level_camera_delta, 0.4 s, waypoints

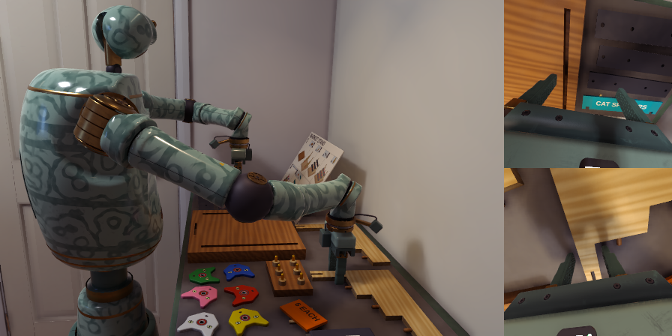R 218 483 870, 0 100 0, 7 0 -100, 50. L -40 370 1285, 0 100 0, -3 0 100, 110. Base. Camera 504, 0 24 97, 100 -2 0

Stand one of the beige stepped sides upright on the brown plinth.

R500500500500500500460 L500500501500500500460
